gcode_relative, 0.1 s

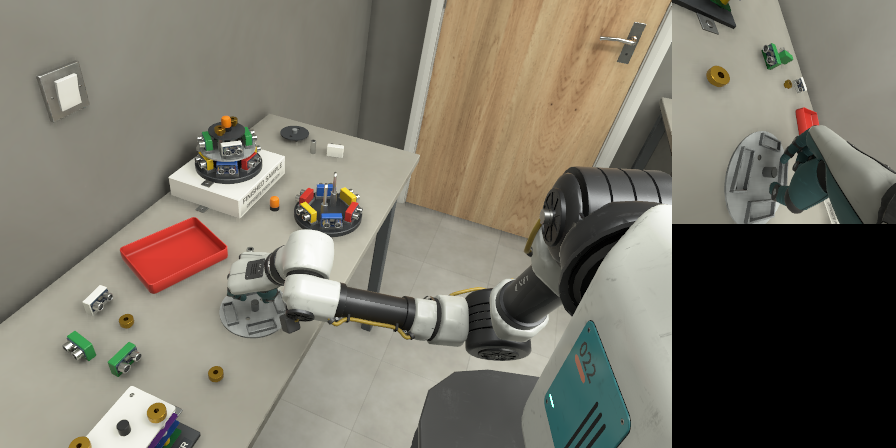R 431 -405 39, 3 -42 -90, 100 7 0, 17, tips 15 25 124, 16 69 125, 7 43 74, -10 40 66, -21 39 60. Base. Camera 252 210 737, 5 -78 -63, -99 -12 7

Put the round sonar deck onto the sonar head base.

G91 G1 X0.5 Y-0.1 Z-5.1 A0.0 B0.0 C0.0 S16.6
